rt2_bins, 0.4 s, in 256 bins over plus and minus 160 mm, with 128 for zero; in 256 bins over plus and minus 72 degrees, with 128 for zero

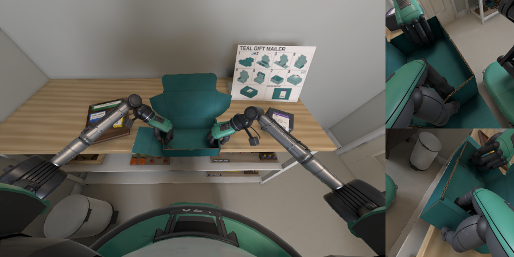R 407 -96 33, 0 0 -100, -4 100 0, 8, tips 15 37 122, 20 59 124, 4 61 123, -13 61 121, -28 63 109. L 397 141 45, -28 -2 -96, -1 100 -2, 0, tips 16 -32 123, 20 -46 124, 5 -43 122, -13 -47 122, -28 -49 110. Base. Head 2 50. Camera 101 3 561, 60 3 -80, 4 -100 0

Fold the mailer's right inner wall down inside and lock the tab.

0 128 128 124 128 128 128 255 128 132 127 128 125 127 128 125 127 128 128 128 128 125 128 128 128 128 128 128 128 255 128 128 128 128 128 128 128 128 128 128 128 128 128 128 128 128 128 128 128 128
